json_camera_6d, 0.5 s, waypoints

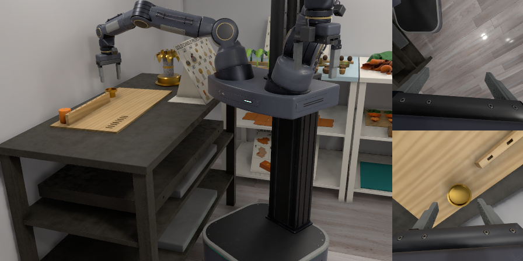R -412 -251 2049, 3 93 36, -79 24 -56, 76. L 311 -161 1117, 3 93 36, 54 29 -79, 110. Base. Camera 581, -3 -93 -35
{"right": {"position": [-0.412, -0.251, 2.049], "rotation": [0.613, 0.264, -0.744, -0.789, 0.243, -0.564], "gripper": 0.076}, "left": {"position": [0.311, -0.161, 1.117], "rotation": [0.843, -0.215, 0.493, 0.538, 0.287, -0.793], "gripper": 0.110}, "base": [0.000, 0.000, 0.000]}

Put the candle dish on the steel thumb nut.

{"right": {"position": [-0.414, -0.201, 2.065], "rotation": [0.610, 0.259, -0.749, -0.791, 0.234, -0.565], "gripper": 0.076}, "left": {"position": [0.311, -0.161, 1.117], "rotation": [0.843, -0.216, 0.493, 0.537, 0.288, -0.793], "gripper": 0.110}, "base": [0.000, 0.000, 0.000]}
